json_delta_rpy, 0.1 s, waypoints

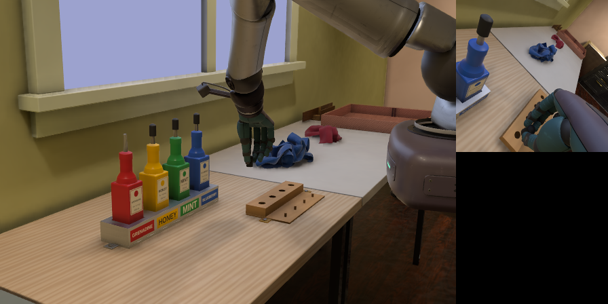R 467 -313 151, 0 0 -100, -2 -100 0, 7, tips 15 34 124, 21 55 126, 4 56 126, -13 49 122, -28 52 109. Base. Camera 190 869 458, 26 -94 -24, -96 -27 1

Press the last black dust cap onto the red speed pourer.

{"arm": {"position": {"x": 60.2, "y": 60.5, "z": 45.9}, "rotation": {"roll": -0.1, "pitch": 0.2, "yaw": 15.2}, "grip": 0.00, "thumb": {"thumb_x": 1.2, "thumb_y": 11.5, "thumb_z": -4.1}, "index": {"index_x": -0.6, "index_y": -7.9, "index_z": -2.9}, "middle": {"middle_x": 1.0, "middle_y": -4.9, "middle_z": -2.2}, "ring": {"ring_x": 0.0, "ring_y": 0.7, "ring_z": 0.0}, "little": {"little_x": 0.1, "little_y": 0.0, "little_z": 0.0}}, "base": {"forward": -0.6, "left": -0.5, "turn_left": 0.0}}
